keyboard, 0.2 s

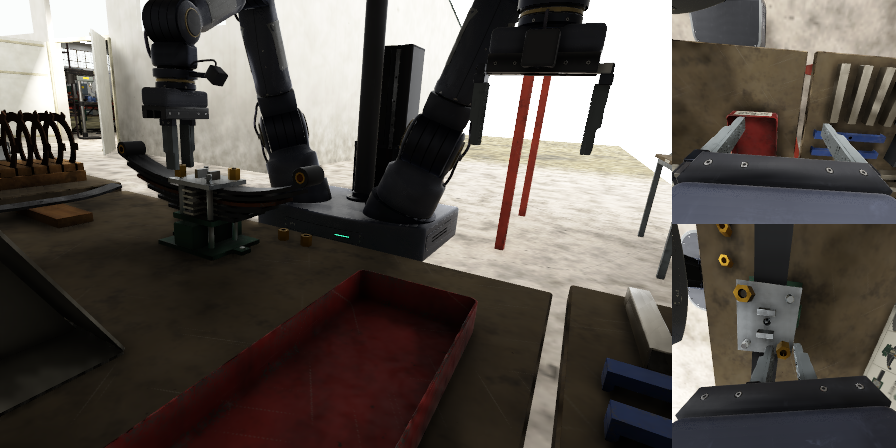R -270 104 713, 0 100 0, -33 0 -94, 27. L 231 24 489, 0 100 0, 85 0 -53, 110. Base. Camera 258, 1 28 96, 100 -5 0

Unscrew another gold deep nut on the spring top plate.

R> e25
